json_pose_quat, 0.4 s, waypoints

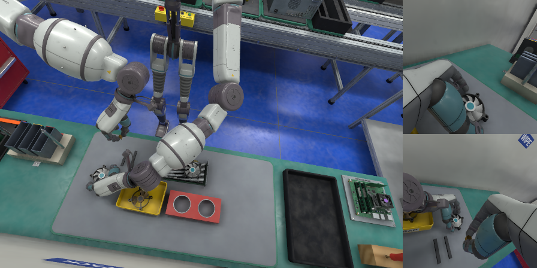R 617 -74 189, 0 0 -100, 72 -69 0, 0, tips 21 43 153, 24 72 155, 9 56 79. L 740 -144 32, -42 -56 -72, -80 60 1, 56, tips 21 -6 153, 21 -110 155, 9 -54 93. Camera 941 196 888, -49 4 -87, -13 98 12
{"right": {"position": [0.617, -0.074, 0.189], "rotation": [0.001, -0.920, -0.392, 0.002], "gripper": 0.000, "thumb": [0.021, 0.043, 0.153], "index": [0.024, 0.072, 0.155], "middle": [0.009, 0.056, 0.079]}, "left": {"position": [0.740, -0.144, 0.032], "rotation": [0.339, 0.418, -0.827, 0.165], "gripper": 0.056, "thumb": [0.021, -0.006, 0.153], "index": [0.021, -0.110, 0.155], "middle": [0.009, -0.054, 0.093]}}

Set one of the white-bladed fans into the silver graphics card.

{"right": {"thumb": [0.022, 0.056, 0.149], "index": [0.026, 0.060, 0.150]}, "left": {"position": [0.740, -0.144, 0.026], "rotation": [0.338, 0.418, -0.827, 0.166], "gripper": 0.048, "thumb": [0.021, -0.012, 0.153], "index": [0.021, -0.104, 0.155]}}
